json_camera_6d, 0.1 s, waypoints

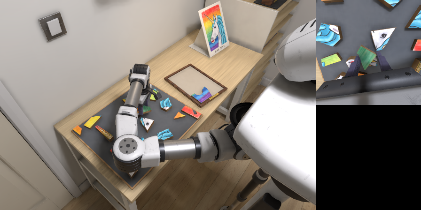R -70 16 1029, -1 67 75, -36 69 -62, 47. Base. Camera 842, 0 -67 -74
{"arm": {"position": [-0.070, 0.016, 1.029], "rotation": [0.933, 0.273, -0.233, -0.359, 0.694, -0.624], "gripper": 0.047}, "base": [0.000, 0.000, 0.000]}

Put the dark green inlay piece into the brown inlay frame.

{"arm": {"position": [0.009, -0.024, 1.065], "rotation": [0.705, 0.531, -0.470, -0.709, 0.525, -0.471], "gripper": 0.037}, "base": [0.000, 0.000, 0.000]}
